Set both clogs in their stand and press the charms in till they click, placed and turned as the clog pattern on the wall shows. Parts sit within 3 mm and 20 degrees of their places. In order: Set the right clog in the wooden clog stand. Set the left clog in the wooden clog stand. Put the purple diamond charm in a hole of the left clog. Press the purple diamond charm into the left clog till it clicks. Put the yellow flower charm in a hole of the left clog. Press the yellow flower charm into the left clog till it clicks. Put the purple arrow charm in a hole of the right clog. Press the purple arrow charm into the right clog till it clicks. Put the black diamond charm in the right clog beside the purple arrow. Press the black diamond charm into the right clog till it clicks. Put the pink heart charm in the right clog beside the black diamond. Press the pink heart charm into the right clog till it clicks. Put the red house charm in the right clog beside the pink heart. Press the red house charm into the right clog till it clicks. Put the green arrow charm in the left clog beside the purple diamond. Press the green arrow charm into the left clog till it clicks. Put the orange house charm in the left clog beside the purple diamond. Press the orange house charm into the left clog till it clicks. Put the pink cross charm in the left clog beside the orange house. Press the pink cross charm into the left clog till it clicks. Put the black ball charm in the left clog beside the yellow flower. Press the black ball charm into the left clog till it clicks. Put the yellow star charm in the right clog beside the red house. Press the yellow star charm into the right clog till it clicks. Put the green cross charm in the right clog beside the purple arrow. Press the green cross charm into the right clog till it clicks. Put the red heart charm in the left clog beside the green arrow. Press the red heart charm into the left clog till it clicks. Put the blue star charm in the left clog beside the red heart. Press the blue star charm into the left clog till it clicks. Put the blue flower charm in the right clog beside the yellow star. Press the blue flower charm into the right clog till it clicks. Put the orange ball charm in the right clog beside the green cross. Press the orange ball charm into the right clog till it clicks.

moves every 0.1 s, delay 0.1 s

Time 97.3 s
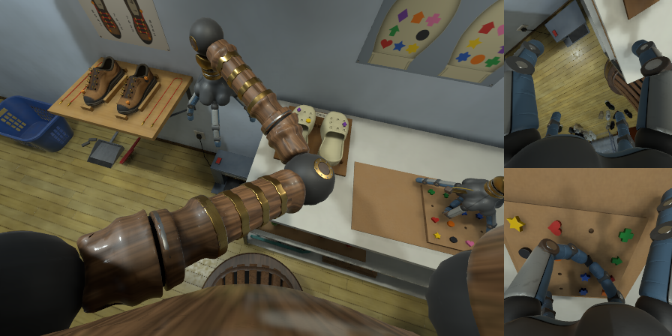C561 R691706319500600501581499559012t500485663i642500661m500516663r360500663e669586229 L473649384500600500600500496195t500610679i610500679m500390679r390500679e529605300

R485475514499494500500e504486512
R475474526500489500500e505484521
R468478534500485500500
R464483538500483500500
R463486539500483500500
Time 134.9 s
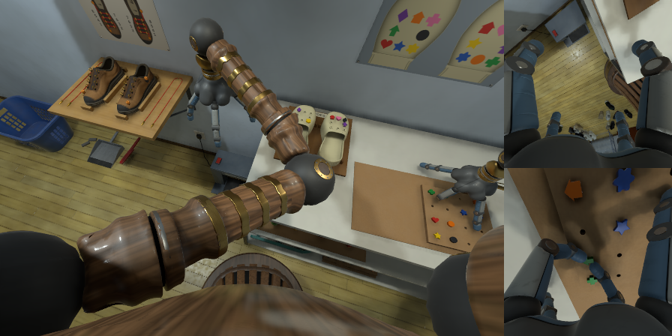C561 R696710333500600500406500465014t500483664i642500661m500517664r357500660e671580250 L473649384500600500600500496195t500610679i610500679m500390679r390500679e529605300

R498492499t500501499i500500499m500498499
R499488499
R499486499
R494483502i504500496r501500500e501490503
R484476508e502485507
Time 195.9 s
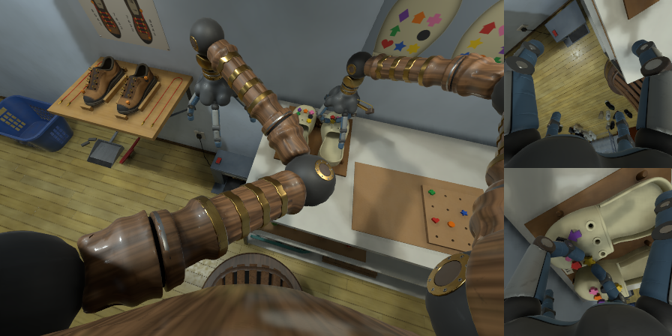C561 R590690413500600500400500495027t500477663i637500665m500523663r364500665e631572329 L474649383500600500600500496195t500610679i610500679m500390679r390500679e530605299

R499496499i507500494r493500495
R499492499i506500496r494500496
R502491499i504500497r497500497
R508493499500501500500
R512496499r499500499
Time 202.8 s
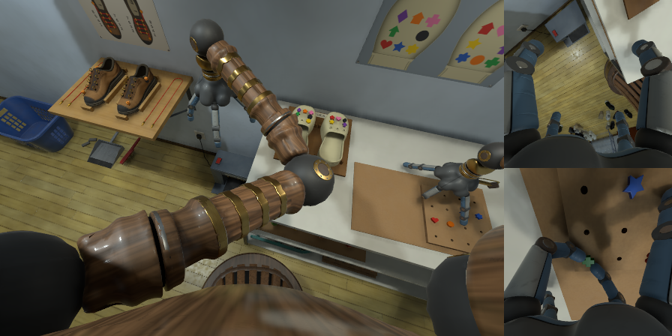C561 R683710337500600500411500454020t500481663i641500662m500520663r360500663e671574255 L473650384500600500600500496195t500610679i610500679m500390679r390500679e529605300

R498485500
R492480504e501489505
R484474511r501500501e500483510 Le501500500
R473472520i499500501r503500502e498483517
R465474527r502500501e497487524 Le500497499
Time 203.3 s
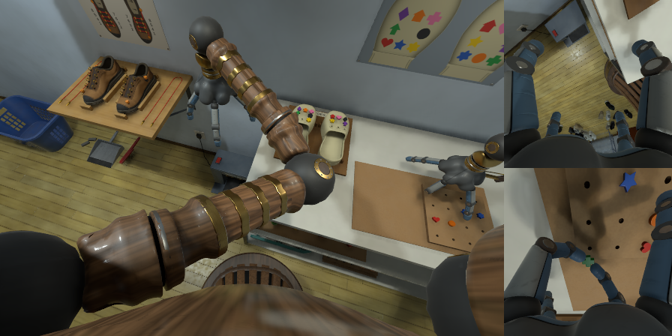C561 R679700339500600500411500454020t500481663i638500664m500520663r360500662e671566256 L473649384500600500600500496195t500610679i610500679m500390679r390500679e529605300

R458481530e496493529
R457483532500501501500r501500501e494496531
R458482533e492494534
R457485532e491497534
R457486532500500500500
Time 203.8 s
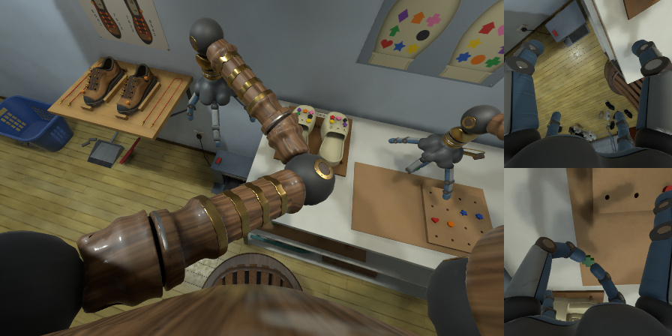C561 R659690356500600500411500455020t500481663i637500665m500520663r362500664e669560270 L474649384500600500600500496195t500610679i610500679m500390679r390500679e529605300

R458485533500501500500
R457488532r499500499e486502537
R456489533e484501538
R456491533e482505539
R456493533500501500500r501500500e480507539
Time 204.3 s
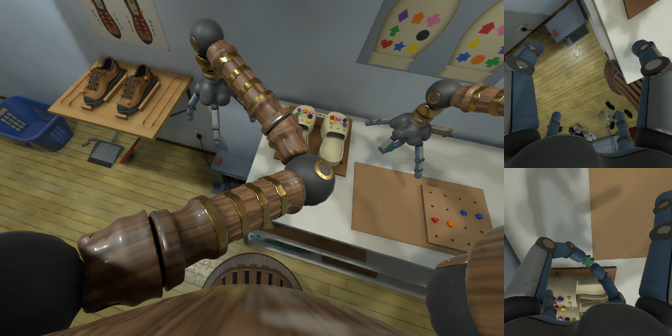C561 R636684375500600500410500456020t500481663i637500665m500520663r363500665e662559289 L474650384500600500600500496195t500610679i610500679m500390679r390500679e529605300

R456494533e478507539
R456495533e476508538
R457496532e474508537
R458497531501501500500e473509537
R465499526
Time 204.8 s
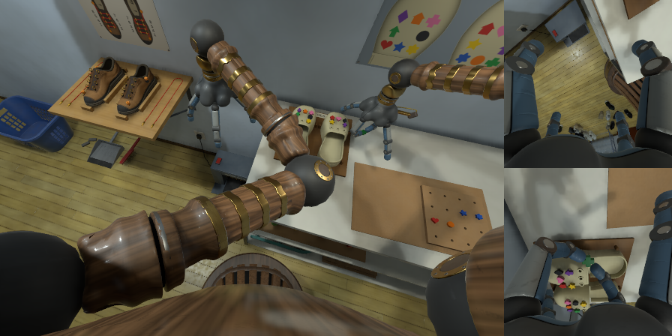C561 R610681395500600499410500457020t500481663i637500665m500520663r364500665e648562313 L474650384500600500600500496195t500610679i610500679m500390679r390500679e529605299

R475504517
R487505508
R495502502
hold
hold
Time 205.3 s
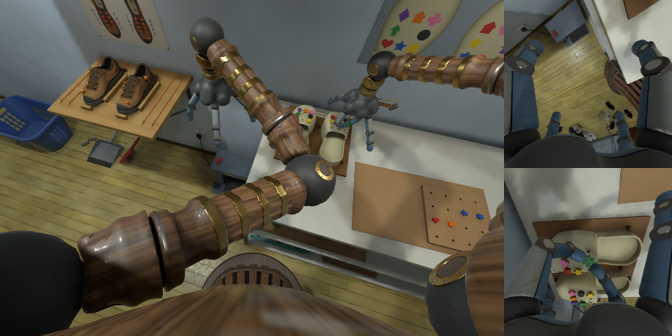C561 R601682402500600500409500458020t500481663i637500665m500520663r364500665e643564318 L474649383500600500600500496195t500610679i610500679m500390679r390500679e530605299

hold
R499504499500499500500
R500509499500498500500
R500510498500498500500
R500509498
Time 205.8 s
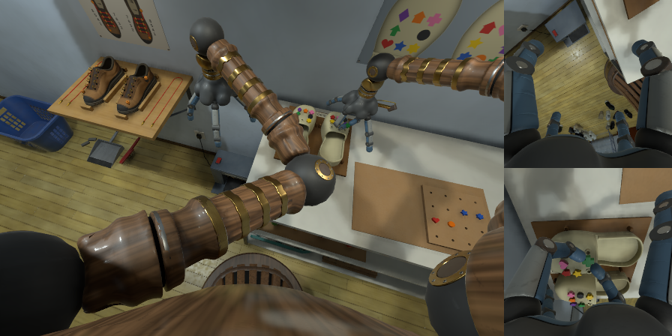C561 R601685402500600500410500457020t500481663i637500665m500520663r364500665e643566318 L474649383500600500600500496195t500610679i610500679m500390679r390500679e530605299

R499507499
R499504499
R499503499
R499503499
Re496501504
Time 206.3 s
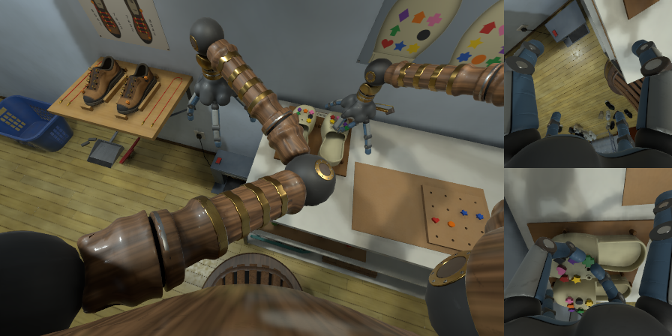C561 R602689401500600500410500456020t500481663i637500665m500520663r364500665e643569318 L474649383500600500600500496195t500610679i610500679m500390679r390500679e530605299

hold
hold
hold
hold
Rt500501500m500499500
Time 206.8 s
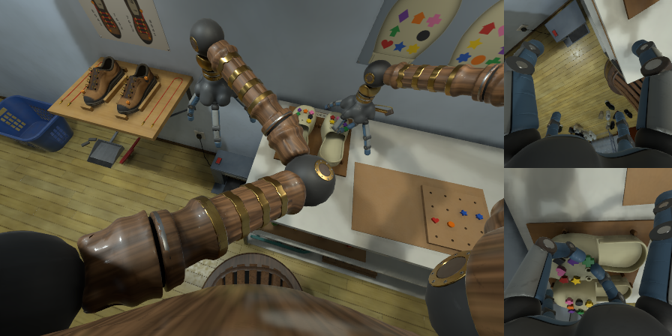C561 R602690402500600500410500456020t500481663i637500665m500520663r364500665e642569319 L474650383500600500600500496195t500610679i610500679m500390679r390500679e530605299

Rt500499500m500501500
Rt500498500m500502500
Rt500497500m500502500
Rt500497500m500503500
Ri502500499m500502500r498500499
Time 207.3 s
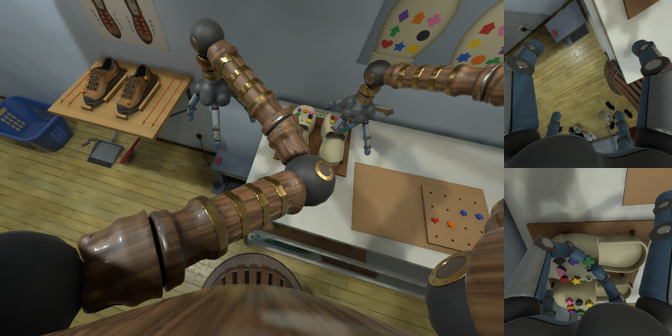C561 R602690402500600500410500456025t500478663i637500665m500522663r364500665e642569319 L474650383500600500600500496195t500610679i610500679m500390679r390500679e529605299

Ri505500496r494500496
R498498499i506500495r493500495
R498494499i506500495r494500495
R500490499
R505491502i503500497r497500497
R510495505
